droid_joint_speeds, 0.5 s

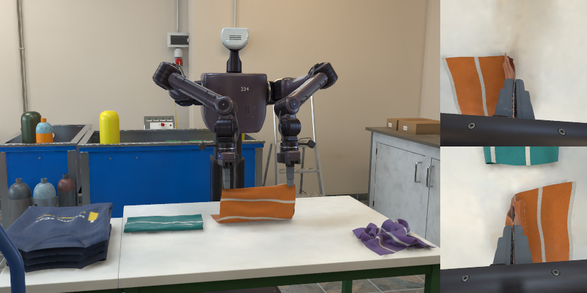R joints 108 21 -124 87 -61 11 66, 566 -118 944, 14 0 -99, -99 0 -14, 2. L joints 109 21 -125 87 -59 12 65, 568 120 944, 14 0 -99, 99 -1 14, 2. Torso joints 756. Base. Camera 2183 -396 1349, -98 15 -16, 15 99 0

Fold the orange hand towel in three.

[0.02, 0.00, 0.01, -0.01, -0.02, 0.02, -0.01, 1.00, 0.01, 0.00, 0.01, 0.00, -0.01, 0.01, 0.00, 1.00, 0.000, 0.000, 0.000, 0.000]
